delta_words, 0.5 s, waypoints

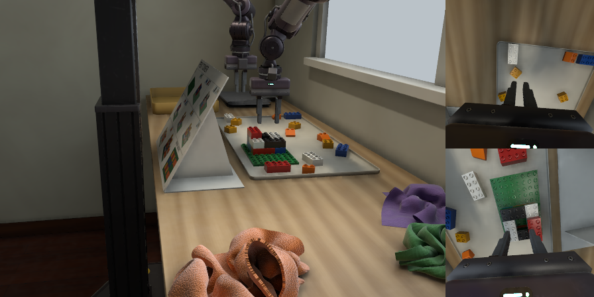R 135 292 1258, 0 100 -1, -100 0 -5, 40. L 65 258 1601, 0 100 0, 98 0 17, 13. Base. Camera 394, 0 29 96, 100 -1 0

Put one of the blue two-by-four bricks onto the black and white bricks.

R right 190 down 38 near 20 cw 21 open 5 L right 0 B500500500
